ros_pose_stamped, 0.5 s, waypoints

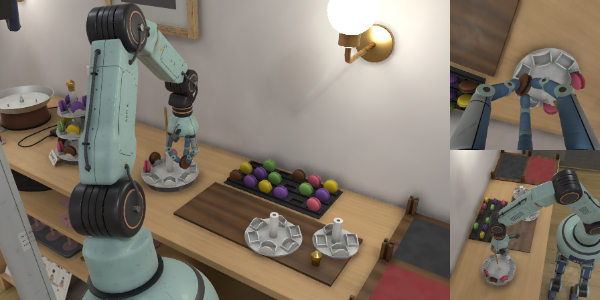R 165 -447 956, 3 0 -100, 100 -7 3, 23, tips 0 -19 147, 18 10 147, -17 10 146. Base. Camera -681 469 1656, 53 -70 -48, -80 -59 -1
pose: {position: {x: 0.1652, y: -0.4473, z: 0.9563}, orientation: {x: 0.732, y: 0.682, z: 0.012, w: 0.012}}
gripper: {position: 0.0229}
thumb: {thumb_x: 0.0000, thumb_y: -0.0185, thumb_z: 0.1469}
index: {index_x: 0.0177, index_y: 0.0097, index_z: 0.1473}
middle: {middle_x: -0.0167, middle_y: 0.0102, middle_z: 0.1465}
base: {forward: 0.0000, left: 0.0000, turn_left: 0.000}

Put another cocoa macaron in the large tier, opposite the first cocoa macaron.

pose: {position: {x: 0.1646, y: -0.4464, z: 0.9256}, orientation: {x: 0.732, y: 0.681, z: 0.012, w: 0.012}}
gripper: {position: 0.0084}
thumb: {thumb_x: 0.0000, thumb_y: -0.0137, thumb_z: 0.1451}
index: {index_x: 0.0132, index_y: 0.0054, index_z: 0.1452}
middle: {middle_x: -0.0133, middle_y: 0.0075, middle_z: 0.1451}
